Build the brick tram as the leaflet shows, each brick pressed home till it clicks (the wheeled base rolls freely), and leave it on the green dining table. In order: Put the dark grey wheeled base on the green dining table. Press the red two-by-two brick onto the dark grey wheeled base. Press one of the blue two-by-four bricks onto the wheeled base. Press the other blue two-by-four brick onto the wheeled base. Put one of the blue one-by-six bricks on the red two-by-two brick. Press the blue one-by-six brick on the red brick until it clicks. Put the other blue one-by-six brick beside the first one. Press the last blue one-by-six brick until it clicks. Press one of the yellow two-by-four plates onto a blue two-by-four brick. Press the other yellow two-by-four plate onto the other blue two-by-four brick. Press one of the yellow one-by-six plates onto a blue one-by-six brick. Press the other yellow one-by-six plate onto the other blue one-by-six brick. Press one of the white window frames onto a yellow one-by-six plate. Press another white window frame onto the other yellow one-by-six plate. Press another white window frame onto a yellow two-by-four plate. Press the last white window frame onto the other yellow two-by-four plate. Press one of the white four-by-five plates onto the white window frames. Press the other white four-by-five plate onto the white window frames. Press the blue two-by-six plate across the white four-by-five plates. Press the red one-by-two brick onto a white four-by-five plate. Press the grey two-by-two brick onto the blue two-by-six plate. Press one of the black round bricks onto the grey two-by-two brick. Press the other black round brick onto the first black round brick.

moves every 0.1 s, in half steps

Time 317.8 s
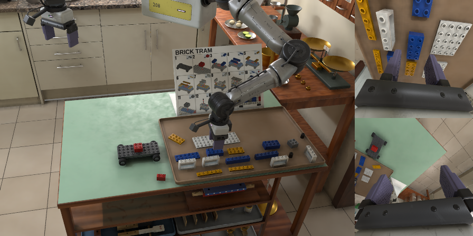C537 R405631528500600500412500547094e377596604 L544722504500600500483500598047e611645539

L500528500501494502500
L500538503
L498538501
L500536500
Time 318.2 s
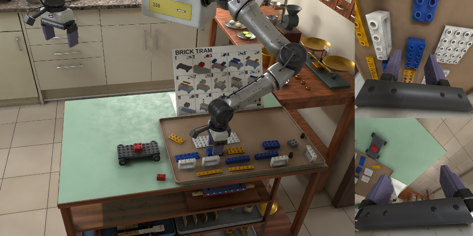C537 R405631528500600500412500547094e377596604 L544730504500600500480500598047e609648540

L502530499
L500520500
L500510500
L500504500
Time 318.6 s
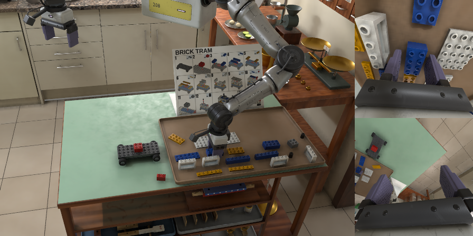C537 R405631528500600500412500547094e377596604 L544734504500600500480500598047e608650540

hold
L500500500500498500500
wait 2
L500500500500500500460
L500500500500500500460
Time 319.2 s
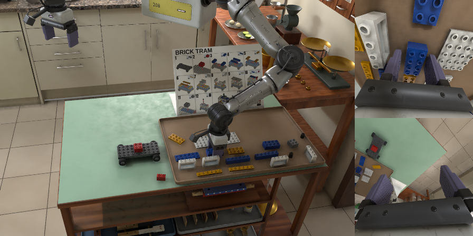C537 R405631528500600500412500547094e377596604 L545734504500600500479500598047e608650540

L500500500500500500460
hold
L500500500500500500460
L500500500500500500464
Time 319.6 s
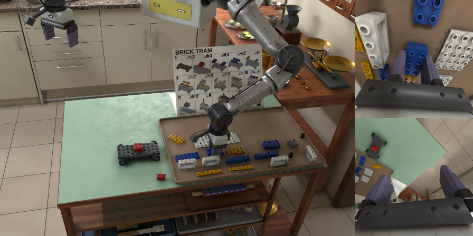C537 R405631528500600500412500547094e377596604 L545734504500600500479500598031e608650540

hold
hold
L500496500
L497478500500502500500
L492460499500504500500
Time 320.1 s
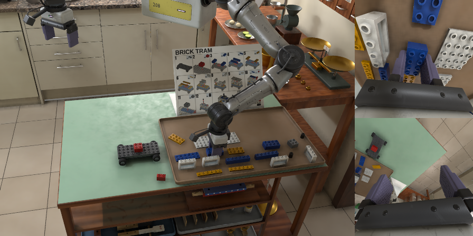C537 R405631528500600500412500547094e377596604 L544732505500600500480500598030e608650540

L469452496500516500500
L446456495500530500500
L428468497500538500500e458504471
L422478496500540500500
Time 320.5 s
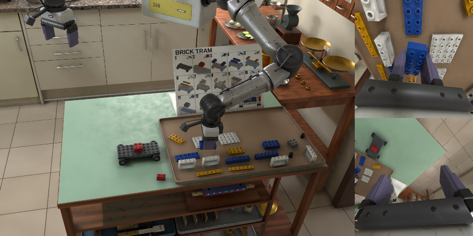C537 R405631528500600500412500547094e377596604 L534723504500600500499500600031e604649536

L421484494500538500500
L421488494500538500500
L421490494500538500500
L421490494500538500500
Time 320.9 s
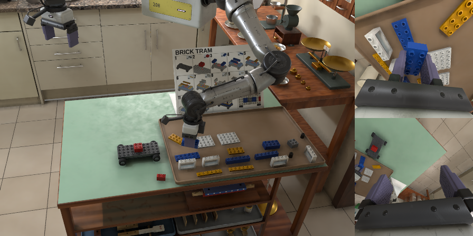C537 R405631528500600500412500547094e377596604 L518720503500600500527500596030e591652530

L421490494497538500500
L421490494498540501500
L419490495500540500500
L418490494500538500500
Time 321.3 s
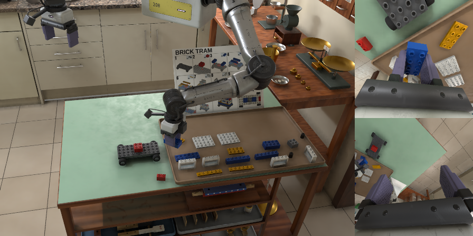C537 R405631528500600500412500547094e377596604 L501718501500600500554500584030e577654526

L421490494500538500500
L421488494500538500500
L421488494500538500500
L419490495498540501500
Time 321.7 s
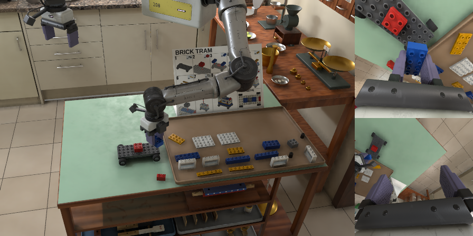C537 R406631528500600500412500547094e377596604 L483716500500600500575500566030e560655523

L421490494498540501500
L421490494500538500500
L421494494499538498500
L421500494497538500500
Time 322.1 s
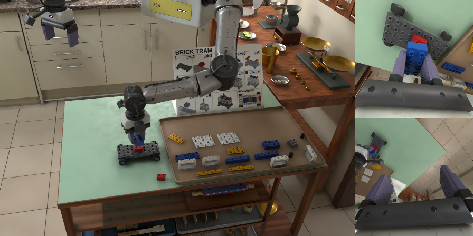C537 R405631528500600500412500547094e377596604 L466714499501600500591500542030e543653522

L429518495500536500500
L440536497500532500500
L464544499498520501500
L487542500
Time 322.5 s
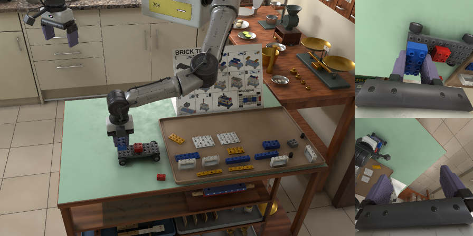C537 R405631528500600500412500547094e377596604 L454720498501600500598500520030e528654526

L502532499
L502520499
L500510500
L500506500
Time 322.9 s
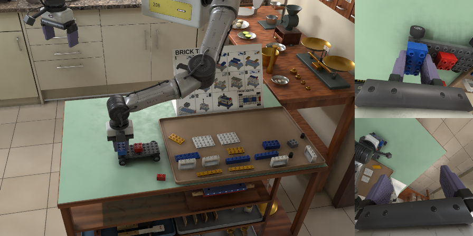C537 R405631528500600500412500547094e377596604 L454725498500600499598500520030e527656528

hold
hold
hold
L500502500502500499500
L500504500
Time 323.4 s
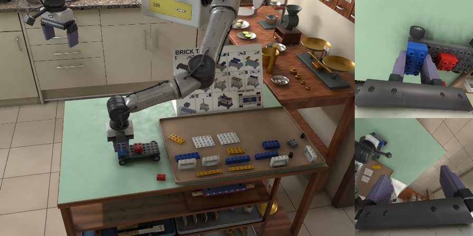C537 R405631528500600500412500547094e377596604 L454726498500600499598500520030e526656528

L498504501
L500504500
L501504502
L501504502
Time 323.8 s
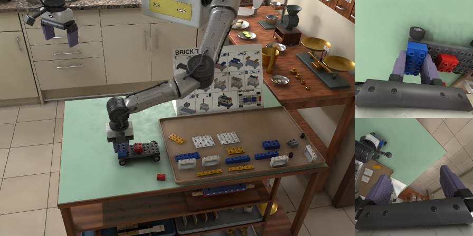C537 R405631528500600500412500547094e377596604 L454726498501600500598499520030e526656528

L501504502
hold
hold
L504512505
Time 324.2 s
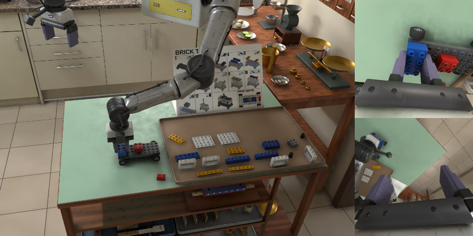C537 R405631528500600500412500547094e377596604 L454726498501600500598500520030e526657528

L505520506e504504502
L508522507e503504500
L510524510
L510528510
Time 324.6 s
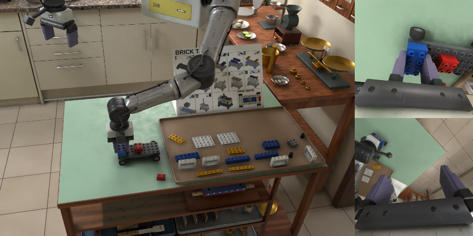C537 R405631528500600500412500547094e377596604 L454727498500600499598500520030e527656528

L508530511502500499500
L508526511
L508524511
L505518506
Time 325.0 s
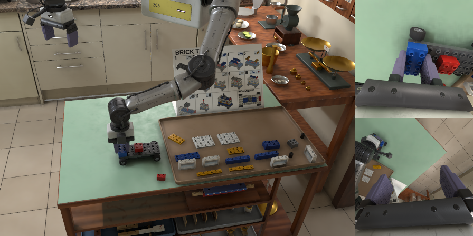C537 R405631527500600500412500547094e377597604 L454727498500600499598500520030e527657528

L500510503
L498504501
L498502501
L498500501
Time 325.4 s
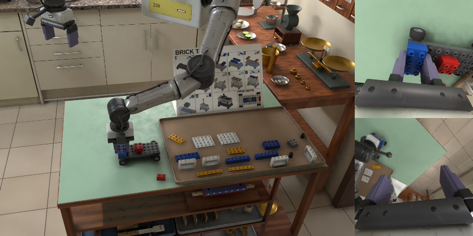C537 R405631528500600500412500547094e377597604 L454727498500600500598500520030e526656528

hold
L500500500
hold
L500500500500500500517
